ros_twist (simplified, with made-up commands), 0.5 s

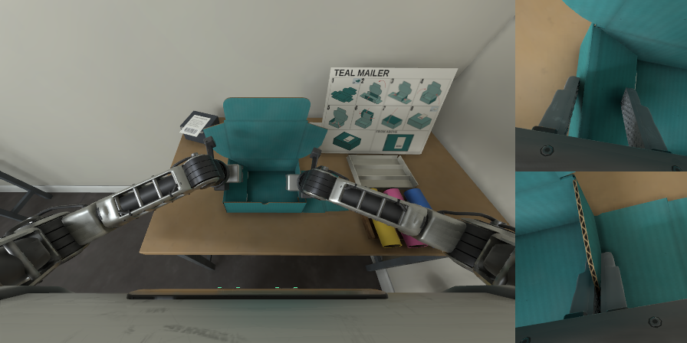R 429 -142 20, 56 0 -83, 0 -100 0, 3. L 427 83 62, 52 -17 -84, -8 -99 15, 43. Base. Head 0 55. Camera 110 1 535, 57 0 -82, 0 -100 0

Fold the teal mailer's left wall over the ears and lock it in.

right_twist: {linear: {x: 0.000, y: 0.000, z: 0.000}, angular: {x: 0.00, y: 0.00, z: 0.00}}
right_gripper: {position: 0.000}
left_twist: {linear: {x: -0.003, y: 0.020, z: -0.032}, angular: {x: 0.40, y: 0.00, z: 0.23}}
left_gripper: {position: 0.016}
cmd_vel: {linear: {x: 0.000, y: 0.000}, angular: {z: 0.000}}
head: {pan: 0.00, tilt: 0.00}
